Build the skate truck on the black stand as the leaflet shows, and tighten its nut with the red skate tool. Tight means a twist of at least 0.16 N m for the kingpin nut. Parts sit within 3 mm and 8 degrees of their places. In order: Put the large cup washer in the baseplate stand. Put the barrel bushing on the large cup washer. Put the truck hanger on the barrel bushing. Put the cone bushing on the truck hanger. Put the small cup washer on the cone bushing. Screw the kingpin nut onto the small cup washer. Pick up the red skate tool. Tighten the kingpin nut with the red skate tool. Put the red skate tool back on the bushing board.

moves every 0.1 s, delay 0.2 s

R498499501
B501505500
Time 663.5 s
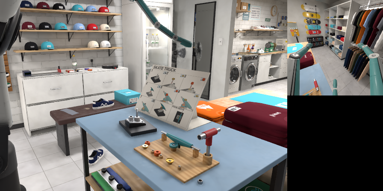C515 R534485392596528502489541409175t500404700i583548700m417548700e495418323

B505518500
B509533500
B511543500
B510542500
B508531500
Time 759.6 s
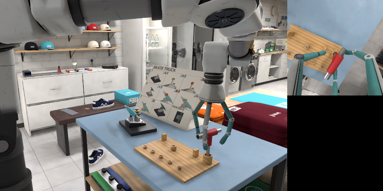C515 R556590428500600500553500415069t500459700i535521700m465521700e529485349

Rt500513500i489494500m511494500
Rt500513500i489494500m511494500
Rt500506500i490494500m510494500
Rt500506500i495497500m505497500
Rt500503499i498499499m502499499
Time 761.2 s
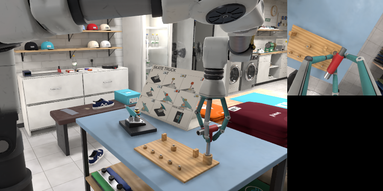C515 R555585428500600500553500415016t500486699i512508699m487508699e529483348

R465461537509482484500t500510497i489492496m512493496
R459468544511479482500i489492496
R456472548512477481500m512492495
R456475549511476482500i489493496m511492495
R456477550510476484500e497484519
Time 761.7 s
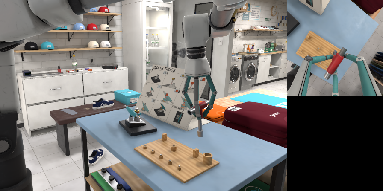C515 R547568439515598511567498426015t500486699i512507699m488508699e527473346

R457480551508476486500t500508497i491494496m510493496e497485526
R457483552505476489500e496485534
R457486553502476492500i491494497e496490540
R457487554499476494500t500510497i490493496
R458489555496475497500t500512497i488492496m513492495
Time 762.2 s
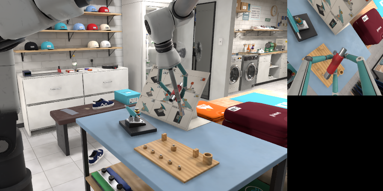C515 R531560461529591531586489451015t500486699i512507699m488507699e525466356

R458490556493475499500i488491495
R460491557489475502500
R460492558485475504500t500510497i490492496m512492495
R459493559481475506500t500508497i491494497m509493496
R459494560478475508500t500507498i493495498m508494497
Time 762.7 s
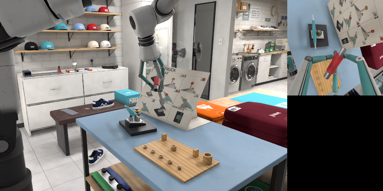C515 R514556483521592534597483484015t500486699i512507699m488508699e522464377

R459496558478475508500t500506498i494495498m507495497
R462500554479477508500
R469504542484482506500t500506498i494495498m506495498
R479509527490488504500i495496498
R489510512m505496498
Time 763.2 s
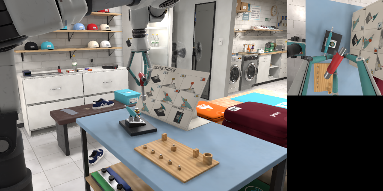C515 R498555505504599509598494521016t500486699i512507699m488508699e509472411

R496507503
Rt500505499
hold
hold
Rt500505498m505496498
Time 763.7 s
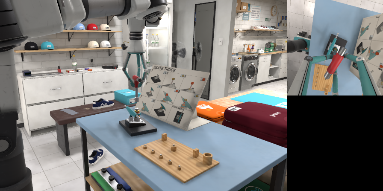C515 R492558511500600500595500532016t500486699i513507699m488508699e502478422

Ri496497498m504496498
Rt500504499i497497499m503497499
Ri496497498m504496498
Rt500507498i493495497m507494497
Rm507495497
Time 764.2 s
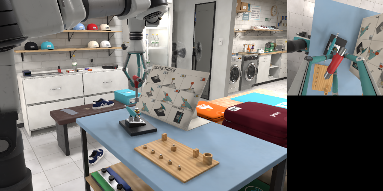C515 R492558511500600501595500532016t500486699i513507699m487508699e502478422

Rt500506498i495496498m506496498
hold
R498502500t500506498
R498506500499501500500t500507498
R498512500
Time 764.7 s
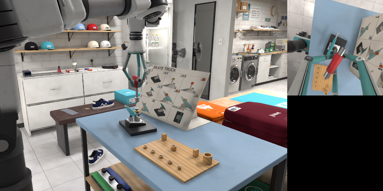C515 R492558511500600501595500531016t500486700i512507699m487507699e502478422

R498517500
R498517500500501500500
R498514500
R498509500
R498506500
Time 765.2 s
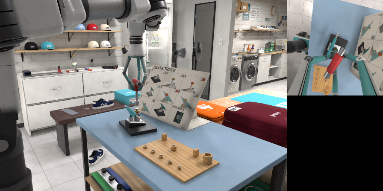C515 R492563511500600500595500531016t500486700i512507699m487508699e502480422

R498504500
R498504500
R498504500
R498504500500502500500e498501503
R499503500500512500500
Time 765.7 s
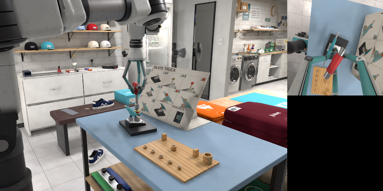C515 R492567511500600500595500530016t500486700i512507699m487508699e502482422

R499501500500525499500
R499500500500543499500
R499499499500557500500
R499499499500567500500t500506498m505494498
R499499499500572500500
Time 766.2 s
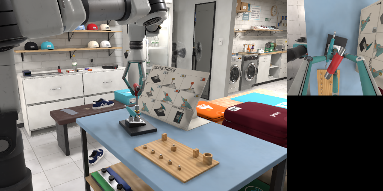C515 R492568511500600500600500508016t500486699i513507699m488508699e501481423

R499499500500573500500
R498499500500574500500e496493503
R498499500500574500500t500507498i494495498m506494497
R498499500500574499500
R499498500500574499500
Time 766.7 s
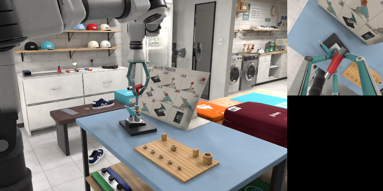C515 R492568511500600500563500422016t500486699i513507699m488508699e501480423

R499499500500574500500i493496498
R499499500500574500500
R499499500500573500500
R498498500500573500500e494492505
R498499500500574500500
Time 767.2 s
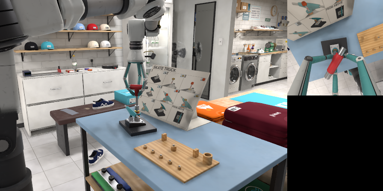C515 R492568511500600500465500406016t500486699i513507699m488507699e500476423

R498499500500574500500
R498499500500574500500
R499499500500574500500t500506498i495496498m505494498e498500502
R499499500500574500500
R499499499500574500500
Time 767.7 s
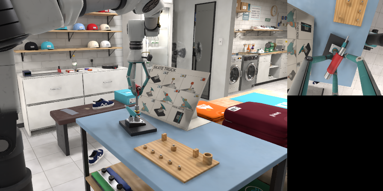C515 R492568511500600500402500481016t500486699i512507699m488507699e498472424

R499499500500572500500i494496498e501505501
R498498500500562500500
R499499500500549500500
R499499500500531500500
hold
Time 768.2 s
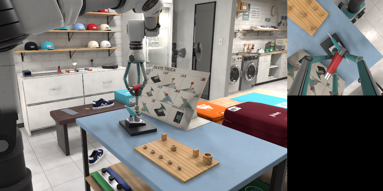C515 R492569511500600500431500572016t500486699i513507699m487507699e498472424

R498498500500506500500
hold
hold
hold
R498494499500498500500
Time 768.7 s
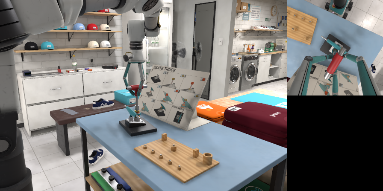C515 R492569511500600500453500588016t500486699i513507699m487507699e497472424

R498489498500495500500
R498487498500486500500
R498488499500475500500
R498492500500460500500
R499495500500446500500
R499497500500437500500
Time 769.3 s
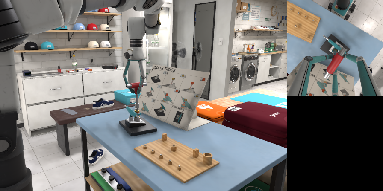C515 R492565510499600500442500581016t500486699i512507699m487507699e498471423

R499498500500433499500
R499499500500432499500
R499499500500432499500
R500499500500431500500
R499499500500431500500
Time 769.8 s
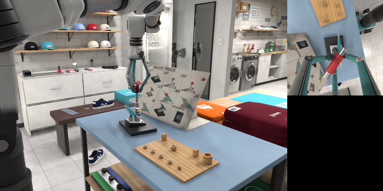C515 R492565510500600500401500512016t500486699i512507699m487507699e499474423

R499499500500431500500
R499498501500431499500
R498498501500431500500i495495498m506496498e500506502
R498499501500431500500
R498499501500431500500
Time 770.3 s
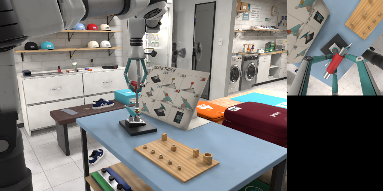C515 R493565510500600500433500426016t500486699i512507699m487507699e501477422

R498499501500431500500
R499498501500431500500
R498499501500431500500
R498499500500431500500
R497499500500432500500
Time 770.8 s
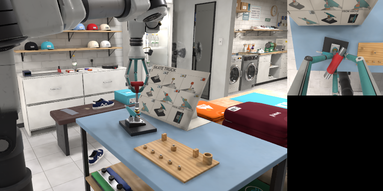C515 R493565511500600500523500403016t500486699i512507699m487507699e501479423

R498498500500432500500
R497498500500433500500
R498499500500442500500
R498499500500454500500
R498499500500471500500
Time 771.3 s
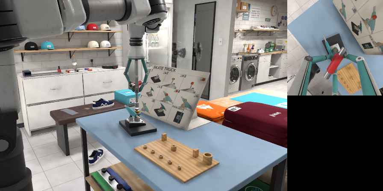C515 R492565511500600500592500462016t500486699i512507699m487507699e502482422

hold
R498498500500494500500
hold
hold
hold
